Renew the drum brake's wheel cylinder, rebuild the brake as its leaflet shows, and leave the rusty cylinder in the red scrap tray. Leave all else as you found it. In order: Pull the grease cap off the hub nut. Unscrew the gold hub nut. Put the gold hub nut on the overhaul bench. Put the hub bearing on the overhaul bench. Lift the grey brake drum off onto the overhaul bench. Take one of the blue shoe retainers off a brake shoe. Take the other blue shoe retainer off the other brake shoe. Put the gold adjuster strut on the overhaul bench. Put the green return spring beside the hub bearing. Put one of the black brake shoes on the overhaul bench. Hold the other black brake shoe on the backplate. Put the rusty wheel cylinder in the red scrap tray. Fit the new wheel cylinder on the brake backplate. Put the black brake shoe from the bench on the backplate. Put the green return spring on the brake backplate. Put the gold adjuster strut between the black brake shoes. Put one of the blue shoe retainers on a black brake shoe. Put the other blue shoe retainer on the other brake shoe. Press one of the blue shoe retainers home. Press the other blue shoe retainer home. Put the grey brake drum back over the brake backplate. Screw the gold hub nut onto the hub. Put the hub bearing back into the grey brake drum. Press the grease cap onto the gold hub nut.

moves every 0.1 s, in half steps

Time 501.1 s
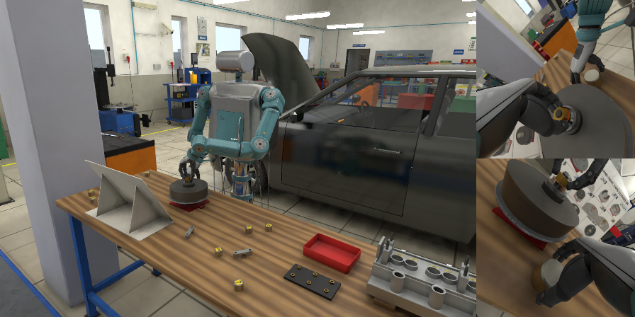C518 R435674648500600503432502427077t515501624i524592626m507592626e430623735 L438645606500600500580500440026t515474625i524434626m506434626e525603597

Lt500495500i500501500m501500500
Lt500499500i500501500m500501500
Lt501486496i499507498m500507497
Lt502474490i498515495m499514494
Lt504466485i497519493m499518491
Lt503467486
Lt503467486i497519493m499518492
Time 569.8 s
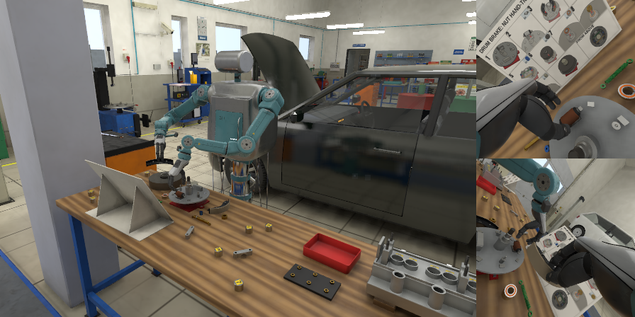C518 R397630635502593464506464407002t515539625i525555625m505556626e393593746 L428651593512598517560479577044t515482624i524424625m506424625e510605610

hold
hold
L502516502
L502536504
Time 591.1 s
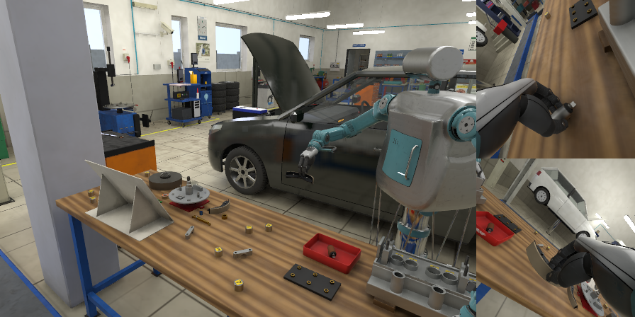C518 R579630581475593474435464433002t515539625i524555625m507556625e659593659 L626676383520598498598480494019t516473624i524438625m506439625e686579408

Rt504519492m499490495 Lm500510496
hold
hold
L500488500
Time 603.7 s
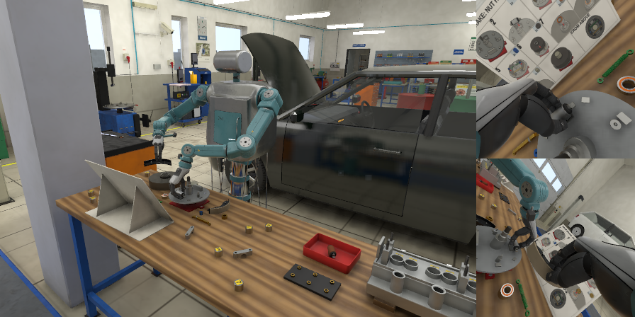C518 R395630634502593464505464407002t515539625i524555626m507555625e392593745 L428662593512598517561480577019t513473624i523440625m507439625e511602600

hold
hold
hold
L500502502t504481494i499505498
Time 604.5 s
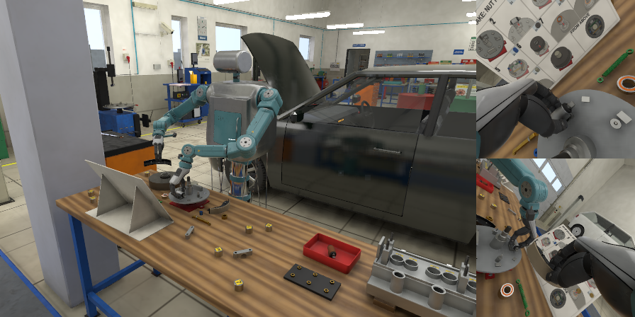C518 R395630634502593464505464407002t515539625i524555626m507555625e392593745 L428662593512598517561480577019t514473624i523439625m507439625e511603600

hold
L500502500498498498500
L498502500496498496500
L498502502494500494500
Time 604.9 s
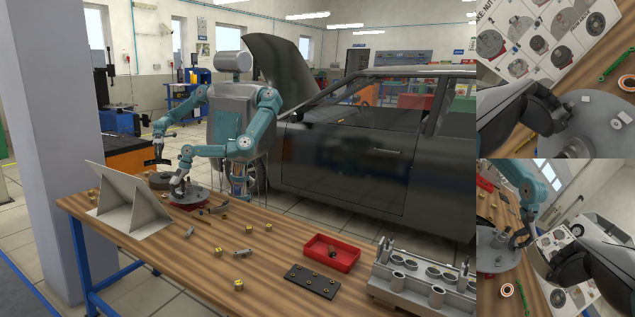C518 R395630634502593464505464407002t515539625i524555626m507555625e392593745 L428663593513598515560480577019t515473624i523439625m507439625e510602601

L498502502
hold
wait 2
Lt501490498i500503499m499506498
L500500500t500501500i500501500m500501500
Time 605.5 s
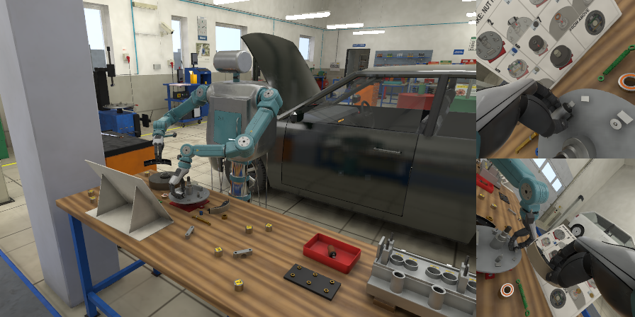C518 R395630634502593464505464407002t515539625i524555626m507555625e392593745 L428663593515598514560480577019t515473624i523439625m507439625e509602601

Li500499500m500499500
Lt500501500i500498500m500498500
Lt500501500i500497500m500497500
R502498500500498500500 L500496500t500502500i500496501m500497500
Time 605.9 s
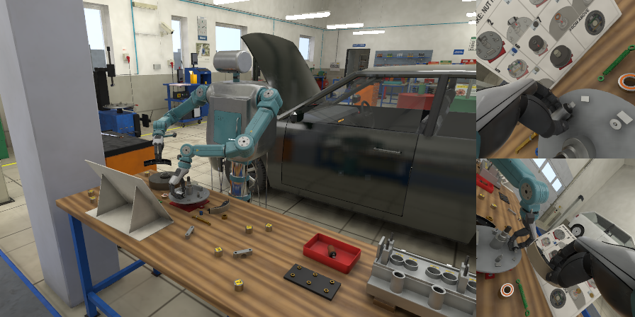C518 R394630634502593464505464407002t515539625i524555626m507555625e392593745 L428663593515598514560480577023t515476624i523438624m507437625e509602601

R512500495500492500500 L500476500t500507500i500489501m500490500
R523502487500484500500 L502456500500502500500t500505500i501489500
R535508480500476500500 L514456497500512504500t500502500i501493500
R543512474500470500500 L530468495500524510500t500494500i501504500m500504500
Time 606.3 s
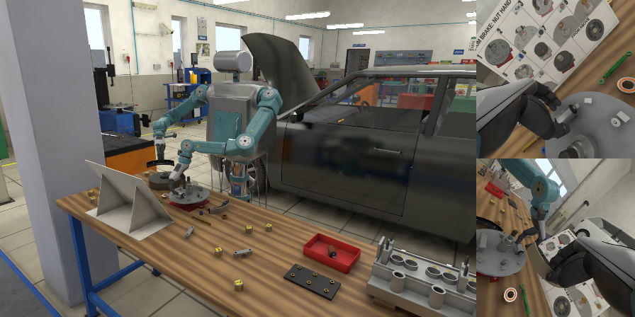C518 R399631631506593465515464408002t515539625i524555626m507555625e391593742 L429656593514598513563481575038t515481624i523427625m507428625e511601598

R549518470500464500500 L544480494499532512500t500492500i500509500m500505500e574500457
R549522470500462500500 L548488494499536514500i500505500
R547530472500462500500 L548492492499536514500t500495500i500505500m500505500
R545534474500462500500 L550496494499536514500t500500499i501500500m499500500
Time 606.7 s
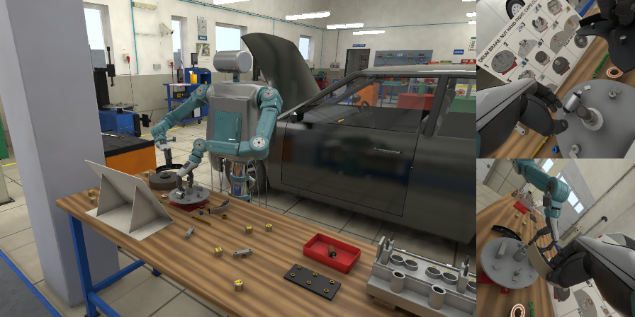C518 R410636625515594468539465415002t515539625i524555626m507555625e391597731 L439652591507599509581489557024t515473624i524434625m507433625e528601590

R541540476500462500500 L550500494499536514500t500495499i500503500m499502500
R537544478500464500500 L550502492501536514500t500499500m500502500
R529548481500464500500 L550504492501536514500t500497500
R523548485500466500500 L550504492499534516500t501491498i499505499m500505499
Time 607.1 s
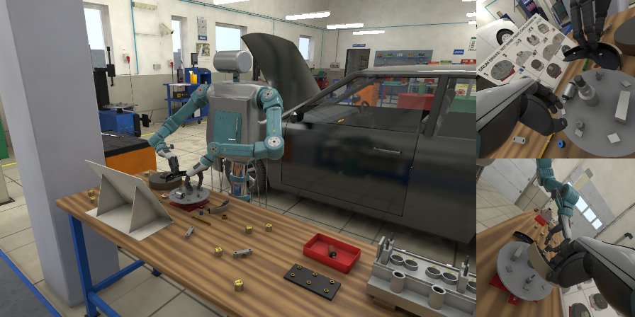C518 R418646621523594473561465429002t515539625i524555626m507555625e394603719 L449652590499600508594499533019t515470624i524437625m506436625e545599586

R517540489498472500500 L550506492499534516500t500501500i500501500m500501500
R510532494498478500500 L550508492501536514500t500495499i500503499m500503499
R504524498500488500500 L548508492501536514500t499504502i501498501m500499501
R502516498500494500500 L548510492499536514500t500502501
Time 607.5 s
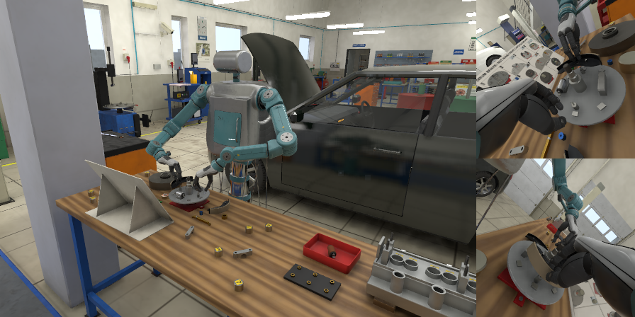C518 R421653619528593477572464440002t515539625i524555626m507555625e398605711 L459654588490599510599510508013t515467623i524439625m506438625e559593583

R502508500 L550512492499536514500m500498501
L551512490499536514500i500499500
L549514490499536514500
L547514490499536514500
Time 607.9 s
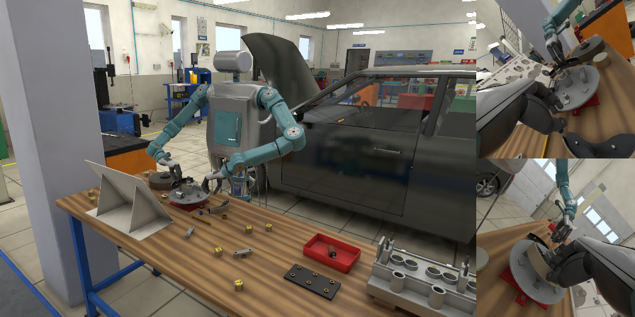C518 R421655619528593477572464441002t515539625i524555626m507555625e398606710 L470657586482598512596520482018t515469624i524437626m506437626e566587582

L546516492499536514500
L544518494499536516500
L542520494499536516500
L540520494499534514500
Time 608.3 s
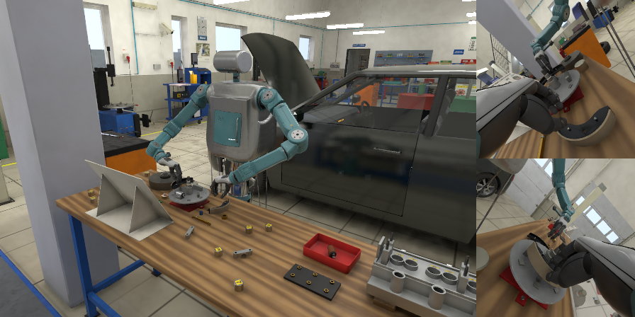C518 R421655619528593477572464441002t515539625i524555626m507555625e398606710 L479660585475595517586530458018t515469624i524437626m506437626e570591586

L532518496499528512500
L522516497500522510500
L514514499500514506500
L508510498500508502500
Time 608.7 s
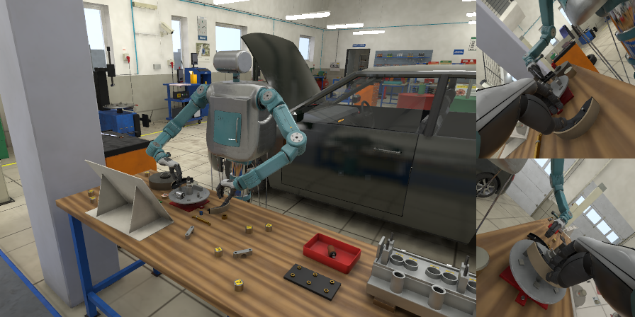C518 R421655619528593477572464441002t515539625i524555626m507555625e398606710 L484664584471593522575536444018t515469624i524437626m506437626e569595587

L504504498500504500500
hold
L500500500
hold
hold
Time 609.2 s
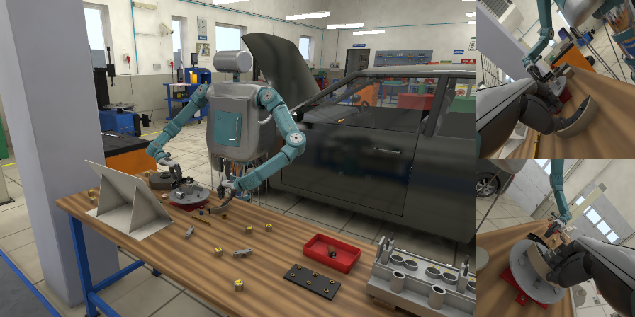C518 R421655619528593477572464441002t515539625i524555626m507555625e398606710 L485664584472593522574536443018t515469624i524437626m506437626e568595587

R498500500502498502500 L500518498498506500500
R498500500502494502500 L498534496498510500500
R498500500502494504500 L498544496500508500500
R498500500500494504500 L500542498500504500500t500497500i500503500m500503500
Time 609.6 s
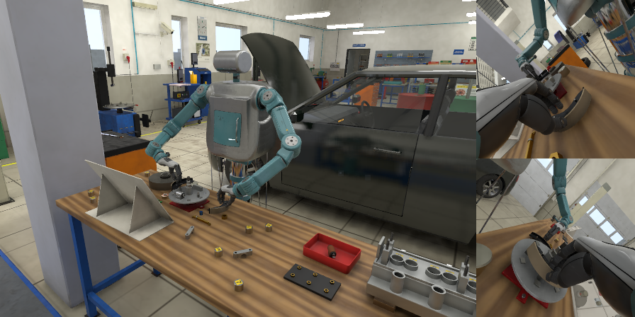C518 R420655619526594479575466443002t515539625i524555626m507555625e398605709 L485671583473593523571536439018t515469624i524437626m506437626e563598588

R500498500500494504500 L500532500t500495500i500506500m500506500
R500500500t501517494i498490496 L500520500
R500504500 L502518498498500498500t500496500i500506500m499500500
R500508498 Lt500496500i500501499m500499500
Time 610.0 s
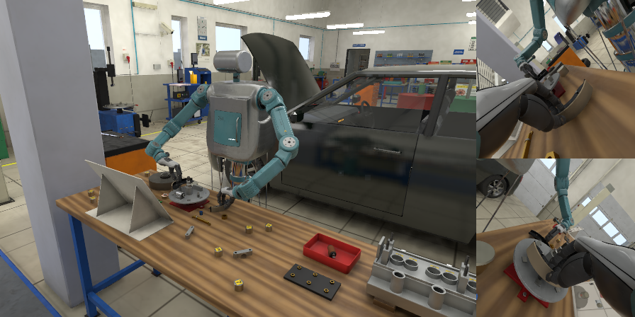C518 R420656619526595480577467445002t515538625i525555625m507555625e398605708 L484673584471593524570537439009t515464624i525441626m507439624e561600589

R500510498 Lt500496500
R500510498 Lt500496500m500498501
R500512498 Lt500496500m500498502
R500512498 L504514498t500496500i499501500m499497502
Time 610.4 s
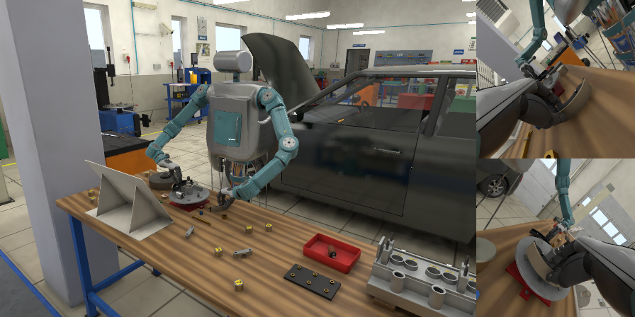C518 R421658619526595480577467445002t515538625i525555625m507555625e399606707 L485674583472593523570536438008t516460624i525439626m507435625e560601589

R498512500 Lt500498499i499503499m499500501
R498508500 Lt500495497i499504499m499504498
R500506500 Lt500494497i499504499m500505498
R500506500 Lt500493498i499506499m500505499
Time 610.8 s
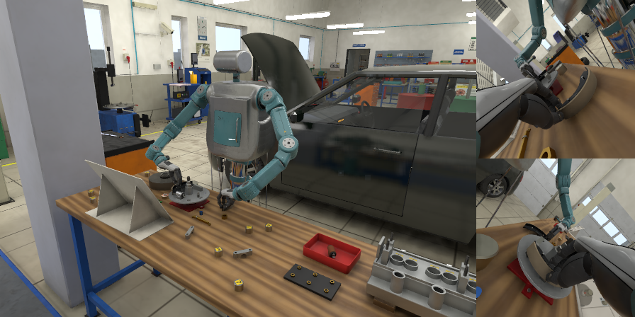C518 R420660619526595480577467445002t515538625i525555625m507555625e400606707 L485675583473593523570536439002t515456623i524441625m506437624e560601589

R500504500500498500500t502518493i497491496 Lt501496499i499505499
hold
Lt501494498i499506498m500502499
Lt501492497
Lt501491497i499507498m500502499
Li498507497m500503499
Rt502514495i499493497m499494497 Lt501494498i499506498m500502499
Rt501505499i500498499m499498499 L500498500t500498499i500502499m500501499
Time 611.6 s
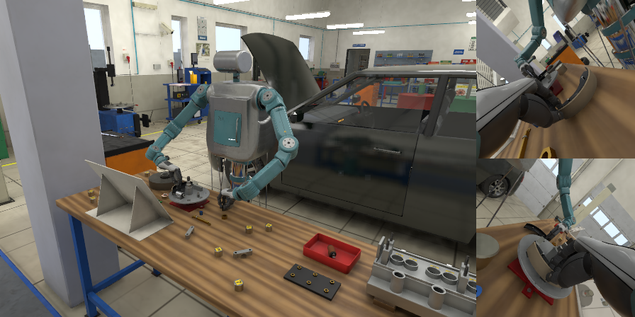C518 R420660619526595480577467445002t515538625i524555625m507555625e400606706 L485675583473593523570536439000t515455623i524442625m506440624e560601589

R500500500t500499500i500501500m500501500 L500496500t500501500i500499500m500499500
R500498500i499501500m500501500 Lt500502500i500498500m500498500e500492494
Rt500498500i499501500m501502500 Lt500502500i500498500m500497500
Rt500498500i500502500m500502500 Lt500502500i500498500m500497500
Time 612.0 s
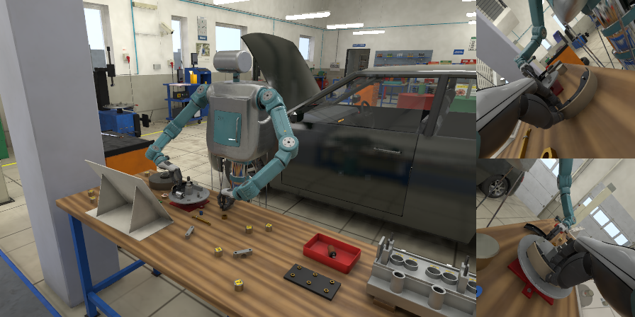C518 R420660619526595480577468445006t515536625i524557625m507557625e400606707 L485675583473593523570536438004t515458623i524440626m506438624e560600589

R500496500t500495500i500505500m500505500 L500498502t500507500i500496500m500495500
R498482500502502500500m500504500 L502482502500498500500t500509501m500497501
R496468500502506500500t500499500i500501500m500501500 L504466506500494500500t500509501m500499501
R486472499504516500500t500495499i500505500m500505500 L511466517500482500500t500506501m500502501
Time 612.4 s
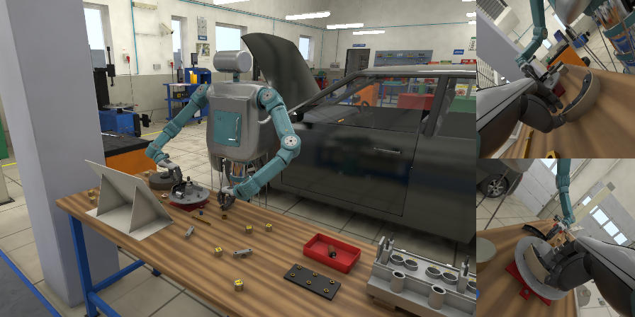C518 R420657619525595480576468443014t515532625i524561625m507561625e398605708 L485671584472594522572535440015t515466624i524436626m506434625e564598588

R478484501506528500500i500504500m499504500 L521474529500472500500
R472494501508534500500 L526480539500466500500t500502500m500502500
R468498500508536502500t500498500 L528484543500464502500
R466502500508536502500 L528488543502464502500
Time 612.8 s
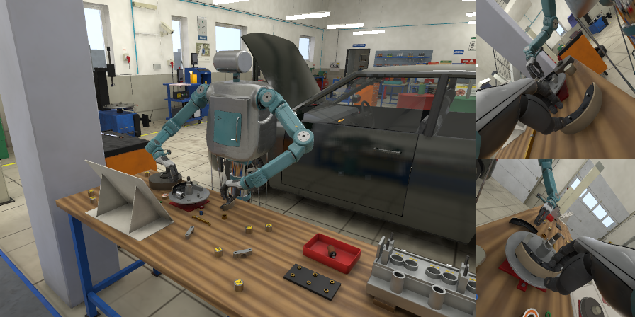C518 R414655619520596481561472426022t515528624i524565625m506565625e396604714 L490666591468594515584535458018t515469624i524436626m506436625e580592592

R468504500508536500500e487490523 L526490539502466502500
R468504500508536500500 L521494531500472500500
R466506500510536502500 L515496525500480500500
R468508499510536502500 L509498516500486500500
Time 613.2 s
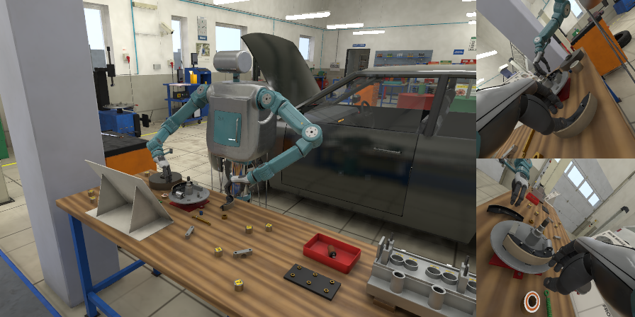C518 R407656619514597483539478411022t515528624i524565625m506565625e394602718 L495665598466594508591535477018t515469624i524436626m506436625e590588596

R468506499508538500500 L506500510500492500500
R470508501508538500500 L504500504
R468510500508536502500
R468510499508536502500
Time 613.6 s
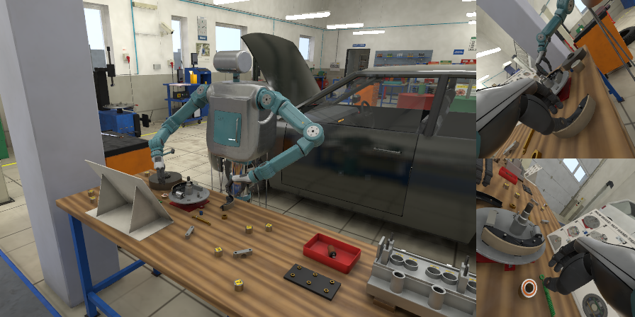C518 R400658619509599486514485402022t515528624i524565625m506565625e394602720 L495664599465594507591535480018t515469624i524436626m506436625e591587596

R470510499510538500500
R470512499510538500500
R470514499508536502500
R470514501508536502500
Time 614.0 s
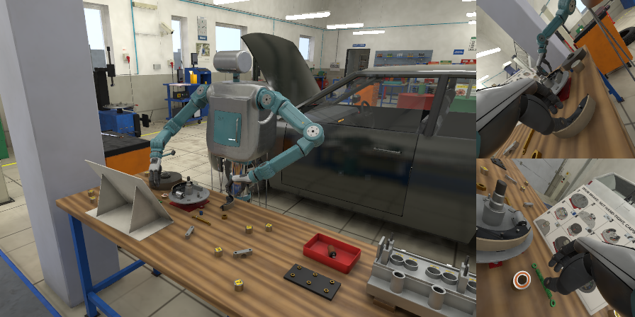C518 R393660619505599490487491401022t515528624i524565625m506565625e397605719 L495664599465594507591535480018t515469624i524436626m506436625e591587596

R470516501510536502500
R470518499510538502500
R472518499510538502500
R476518499508536502500
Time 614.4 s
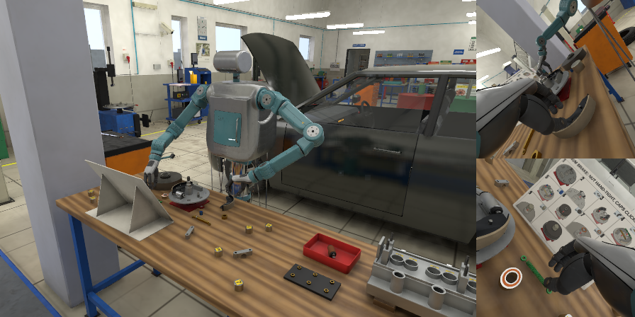C518 R386664620502600497460498408022t515528624i524565625m506565625e401609716 L495664599465594507591535480018t515469624i524436626m506436625e591587596

R478520499508532500500
R484518499506526500500
R488514499506520502500
R494512500504514502500
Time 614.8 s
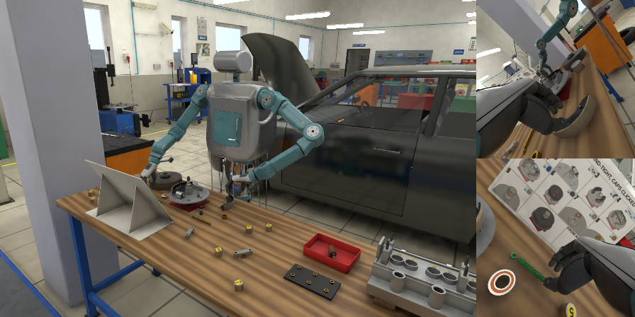C518 R383668620502600501442502418022t515528624i524565625m506565625e405612711 L495664599465594507591535480018t515469624i524436626m506436625e591587596

R496506498502508502500
hold
hold
R500500500500500500500
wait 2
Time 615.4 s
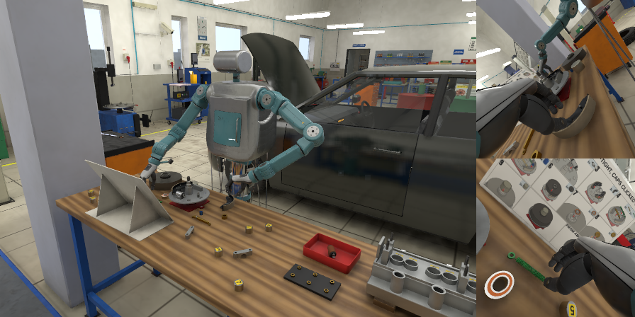C518 R382668619501600502439502420022t515528624i524565625m506565625e406612710 L495664599465594507591535480018t515469624i524436626m506436625e591587596

R498518500500496500500 L502518502500498500500
R498536498500492498500 L502534502502496502500
R500544498 L502542502
R502540498498496500500t500503500i500497500m500497500 L500542502t501498500i499503500m500502500e489528516
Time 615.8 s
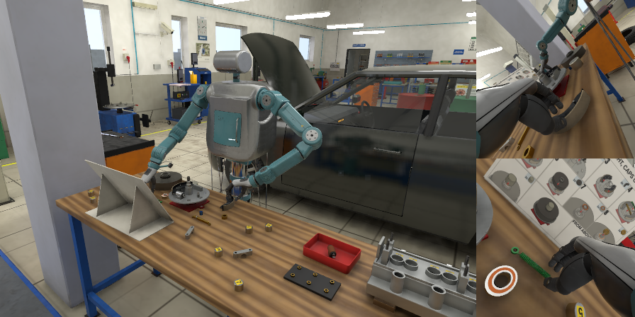C518 R382676619502600502442503418022t515528624i524565625m506565625e407613709 L496671599464593508591537482018t515469624i524436626m506436625e590592600

R502532500t500505500i500495500m500495500 L500532500t501496500i499506500m500504500
R500520502t500505500i500495500 L500518500m500504500
Rt500505500i500494500m500495500 L500508500t500496500i500506500m500505500
Rt500504500i500495500m500495500 Lt500497500i500506500m500505500
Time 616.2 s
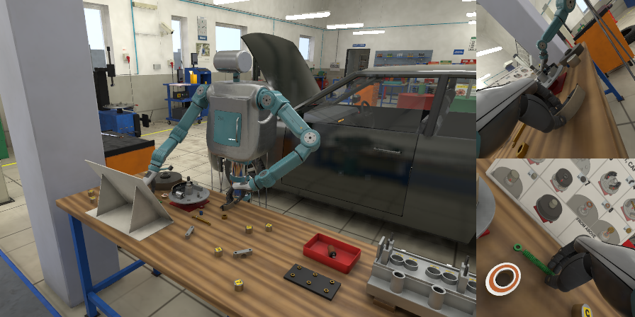C518 R382678619501600501443501418011t515533624i524560626m506559625e408613708 L496675600464593507591537482008t515465624i524443626m506442625e589595602

Rt500504500i500494500m500495500 Lt500497500i500506500
R502508504t500499500i500493500m500499500 Lt500502500i500506499m500505500
Rt500503499i499497499m500498499 Li500502499m500505500
Rt501511496i499495497m500495497 Lm500505500
